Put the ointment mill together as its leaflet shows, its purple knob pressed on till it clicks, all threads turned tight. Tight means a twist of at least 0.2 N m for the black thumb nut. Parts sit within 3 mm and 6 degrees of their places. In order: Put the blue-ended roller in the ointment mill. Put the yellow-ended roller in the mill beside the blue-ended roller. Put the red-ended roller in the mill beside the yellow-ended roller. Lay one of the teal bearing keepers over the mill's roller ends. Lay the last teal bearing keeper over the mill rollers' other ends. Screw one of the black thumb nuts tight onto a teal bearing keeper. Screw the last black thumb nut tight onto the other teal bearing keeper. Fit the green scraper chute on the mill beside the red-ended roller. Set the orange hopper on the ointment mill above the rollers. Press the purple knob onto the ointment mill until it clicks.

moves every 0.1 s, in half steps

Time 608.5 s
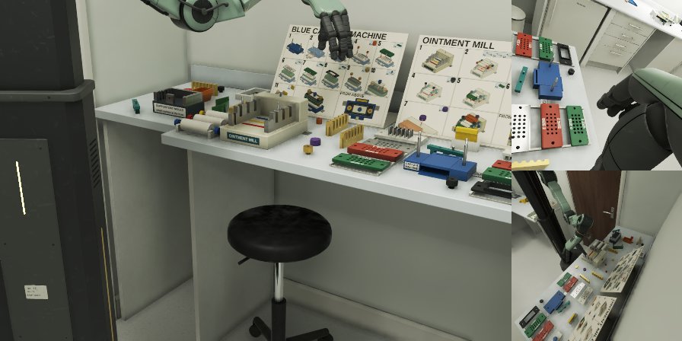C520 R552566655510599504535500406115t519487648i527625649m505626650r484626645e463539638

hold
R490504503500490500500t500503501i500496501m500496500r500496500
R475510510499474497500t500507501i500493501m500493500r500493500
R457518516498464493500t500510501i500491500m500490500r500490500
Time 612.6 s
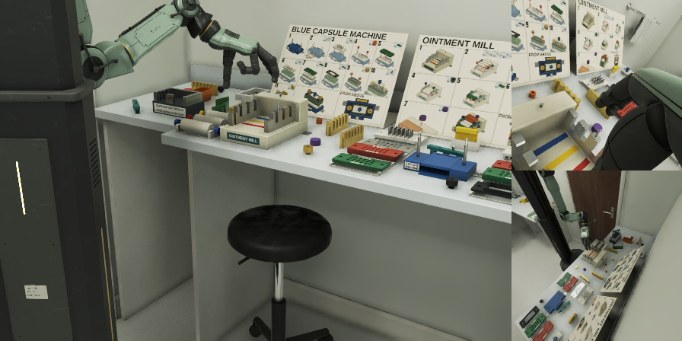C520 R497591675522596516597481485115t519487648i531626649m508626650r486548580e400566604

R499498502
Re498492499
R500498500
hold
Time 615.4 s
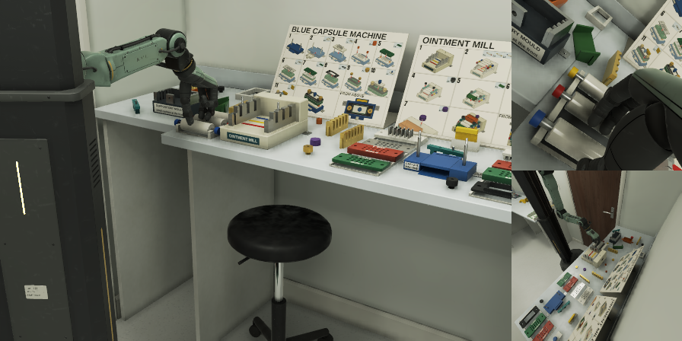C520 R458621687500600500558500582043t519525648i530587650m508587650r486548580e391565593

R498534499
R500518500
R497514497497500501500
hold
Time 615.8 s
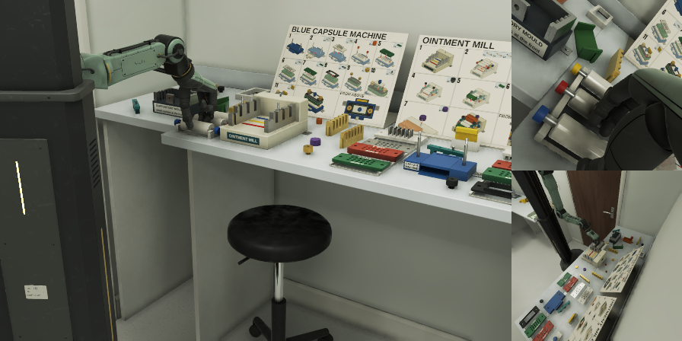C520 R458623687501600501558498582041t519525648i530587650m508584648r486548580e390565592

Rm501504502
Rm501505502
Rm501508502
R501506503m500504502
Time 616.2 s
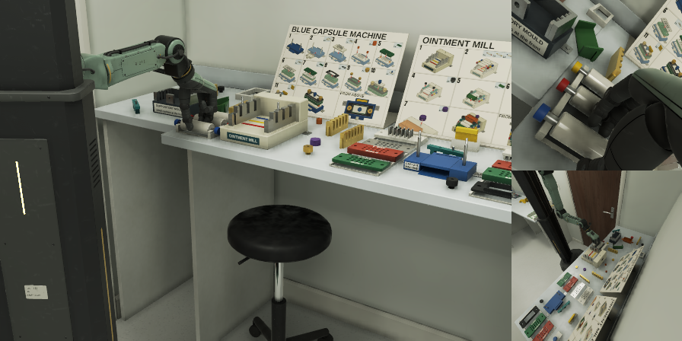C520 R458624687501600501558499581041t519525648i530587650m508583649r486548580e390565592

R501506503497500501500t500504500i500496500m500498501
Rm500497501
Rt500504500i500496500m500502500
Rt500503500i500496500
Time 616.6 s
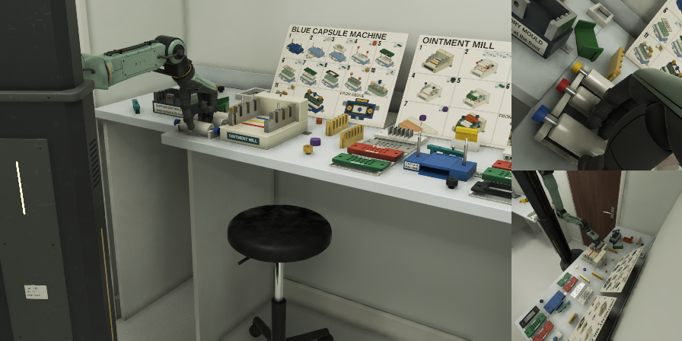C520 R458624687501600501558499581033t519529648i530582650m508579649r486548580e390565592

Rt500503500i500496500m500505501
Rt500504500i500496500
Ri500501500
Rt500505499i500498499m500499500r500500499
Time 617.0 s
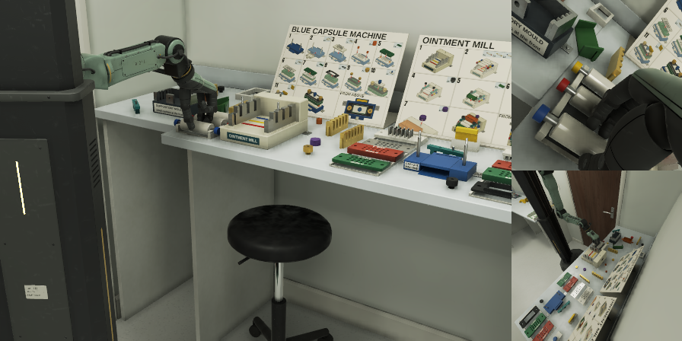C520 R458624687501600501558499581030t519531649i530581650m508580649r486548580e390565592

Rt501515496i499493498m500495499r500500497
Rt502523493i499488497m500491497r500500496
Rt502523493r500500496
Rt502523493i499488497m499490497r500500497
